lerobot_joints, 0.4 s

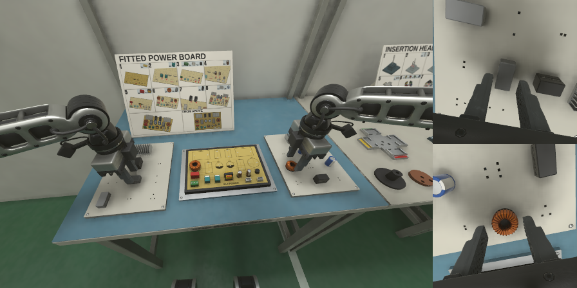R joints 99 58 -112 109 -91 75 -43, 416 -264 48, 0 0 -100, -100 -6 0, 46. L joints 78 59 -87 117 -99 86 -30, 386 236 49, 0 0 -100, 100 4 0, 31. Torso joints 411. Base. Head -2 46. Camera 121 -3 436, 70 -3 -72, -4 -100 0
{"right_j1.pos": 98.5, "right_j2.pos": 57.8, "right_j3.pos": -112.1, "right_j4.pos": 109.0, "right_j5.pos": -90.7, "right_j6.pos": 74.6, "right_j7.pos": -43.1, "right_grip.pos": 42, "left_j1.pos": 77.7, "left_j2.pos": 59.3, "left_j3.pos": -86.9, "left_j4.pos": 116.6, "left_j5.pos": -98.8, "left_j6.pos": 86.1, "left_j7.pos": -30.2, "left_grip.pos": 28, "t1.pos": 411.3, "forward.pos": 0.0, "left.pos": 0.0, "turn_left.pos": 0.0, "pan.pos": -2.4, "tilt.pos": 45.7}

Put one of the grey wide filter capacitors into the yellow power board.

{"right_j1.pos": 98.6, "right_j2.pos": 57.8, "right_j3.pos": -112.1, "right_j4.pos": 109.0, "right_j5.pos": -90.7, "right_j6.pos": 74.6, "right_j7.pos": -43.1, "right_grip.pos": 42, "left_j1.pos": 77.0, "left_j2.pos": 59.8, "left_j3.pos": -87.1, "left_j4.pos": 116.3, "left_j5.pos": -99.3, "left_j6.pos": 85.4, "left_j7.pos": -30.1, "left_grip.pos": 28, "t1.pos": 411.3, "forward.pos": -0.2, "left.pos": 0.0, "turn_left.pos": 0.0, "pan.pos": -2.4, "tilt.pos": 45.7}
